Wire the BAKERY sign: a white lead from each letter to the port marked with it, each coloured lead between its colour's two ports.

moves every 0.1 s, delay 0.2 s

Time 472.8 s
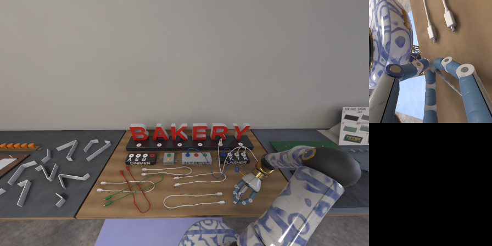C535 R565667322437566459555575536011t500488647i512507647m488507648e587566296

R500493500m507498497
R500498500i493499497
R500500500500500500500
R500501500i493499497
Ri493498497m508498497
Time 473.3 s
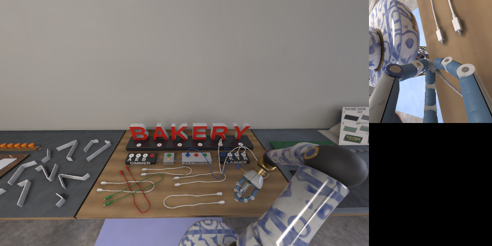C535 R565663322437566459555576536010t500488647i512507647m488507647e585563295

R500500501t500502500i496499498m505499498
R502495506501500499500t500505498i493496496m508496496
R505489512503500496500t500510495i486493492m514492492
R509479524506499491500t500514491i479489486m521489486
R513470537510498487500t500513492i478489486m522489485
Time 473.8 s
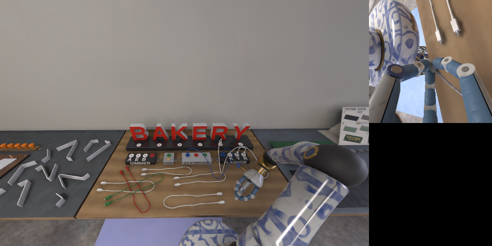C535 R566661323438567459556574537007t500491646i512505646m488505647e585563295

R515468547513497483500t500510494i478490486m523491485
R518470553516497479500i478491486e477485498
R519475556518498476500
R520480558520498474500
R520484560522497473500t500508495
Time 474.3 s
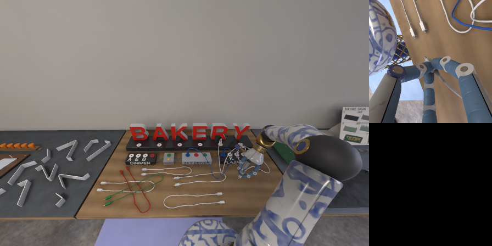C535 R575647346463589474572545552003t500495643i511503646m489503646e574555294

R520488560523497473500
R521491560524497473500
R521494560523497473500
R522497561522497475500t500508496i477492486m524492485
R522501562521497477500e490509520
